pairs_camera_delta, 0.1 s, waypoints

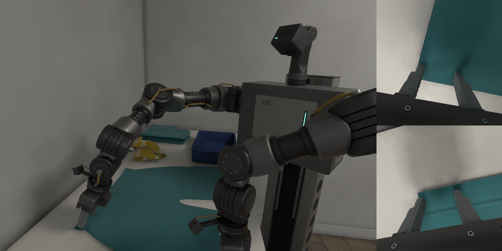R -321 291 714, -40 86 30, 14 -27 95, 52. L 95 354 550, -3 96 27, 13 -27 95, 52. Base. Camera 503, 3 -96 -27

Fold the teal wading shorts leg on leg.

R: position x=+0 y=+3 z=+1 rotation rx=-0.2 ry=-0.4 rz=-0.6 | L: position x=+0 y=+3 z=+1 rotation rx=+0.0 ry=+0.8 rz=+0.2 | base forward=+0 left=+0 turn_left=+0.0
